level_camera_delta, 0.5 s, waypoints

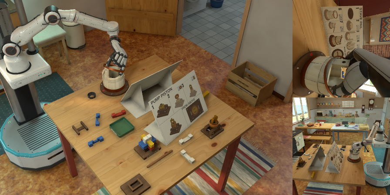R -226 1306 1718, -41 72 -56, 81 0 -59, 66, tips 22 8 178, 22 128 181, 9 62 103, -14 57 92, -30 56 83. Base. Camera 1464, 0 68 74, 100 0 0

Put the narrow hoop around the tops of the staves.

R500490500500500500501t499499499i500499497m500500502r500500501l500500501 B500500500
